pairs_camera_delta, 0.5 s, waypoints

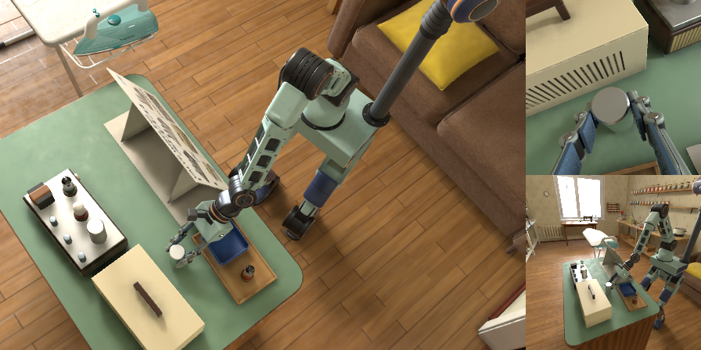R -235 217 1484, -65 63 42, -56 -78 29, 42. Camera 1511, 16 -43 -89

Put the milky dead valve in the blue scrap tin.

position x=+1 y=-2 z=-3 rotation rx=+0.0 ry=-0.1 rz=+0.1 grip=+15
